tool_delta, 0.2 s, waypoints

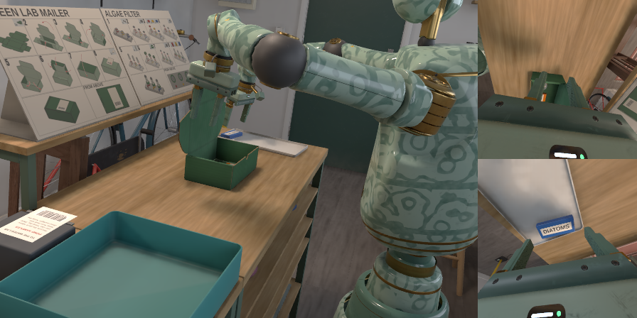R 31 415 1663, -16 98 11, -58 0 -81, 101. L -54 272 1091, -15 99 7, -92 -17 35, 41. Base. Camera 1321, 4 32 95, 99 -11 0

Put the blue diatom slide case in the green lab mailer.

R500501500500500500500 L500500500 B500500500
